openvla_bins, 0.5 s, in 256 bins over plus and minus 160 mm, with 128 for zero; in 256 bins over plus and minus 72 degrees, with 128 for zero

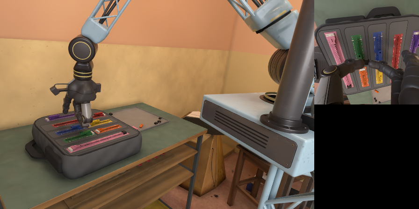R -285 66 787, -18 89 41, -56 -44 70, 9, tips 0 -18 159, 30 104 172, 0 15 161, -30 104 171. Base. Camera 1184, 9 -95 -30

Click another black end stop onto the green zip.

108 149 96 129 114 124 0 128 130 126 128 126 129 128 126 126 128 126 129 128 128 128
